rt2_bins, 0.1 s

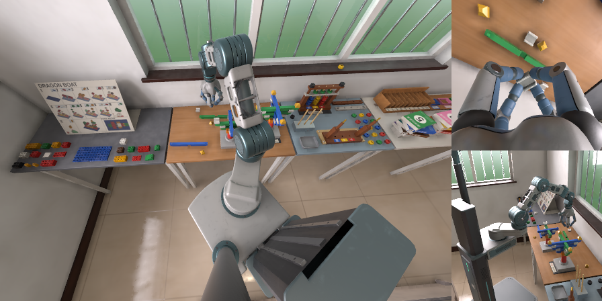R 600 -223 872, 1 0 -100, 74 67 1, 24, tips 0 -21 156, 21 0 157, 0 22 156, -22 0 156. Base. Head -36 61. Camera -7 124 1529, 39 -29 -88, -59 -80 0

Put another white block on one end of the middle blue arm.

0 121 128 135 129 127 142 240 128 128 128 128 128 128 128 128 128 128 128 128 128 128 128 128 128
